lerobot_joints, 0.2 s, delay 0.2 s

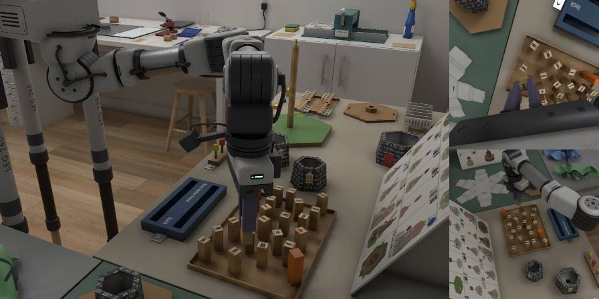R joints -24 100 84 87 80 96 79, 765 -198 109, 1 0 -100, -59 81 -1, 15. Torso joints 518. Camera 987 -705 495, -41 80 -43, 89 46 0
{"j1.pos": -23.7, "j2.pos": 100.4, "j3.pos": 84.2, "j4.pos": 87.1, "j5.pos": 80.2, "j6.pos": 95.9, "j7.pos": 79.5, "grip.pos": 13, "t1.pos": 518.3}

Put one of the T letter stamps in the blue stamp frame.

{"j1.pos": -35.0, "j2.pos": 103.2, "j3.pos": 83.7, "j4.pos": 101.1, "j5.pos": 75.7, "j6.pos": 93.6, "j7.pos": 33.0, "grip.pos": 0, "t1.pos": 518.2}
